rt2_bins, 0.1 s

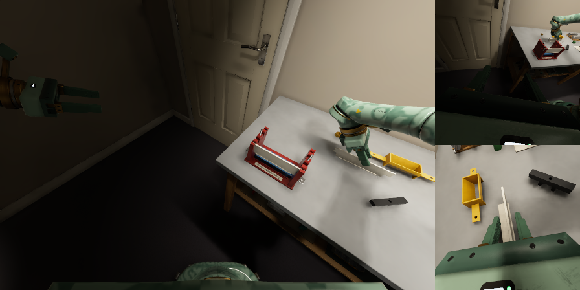R 483 -547 46, -47 -55 -69, -76 65 0, 32. L 539 350 251, 47 -77 -44, -86 -52 -1, 70. Base. Head 0 50. Camera 178 0 487, 64 0 -77, 0 -100 0

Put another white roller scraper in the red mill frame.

0 128 127 126 128 128 128 181 128 128 128 128 128 128 93 128 128 128 128 128
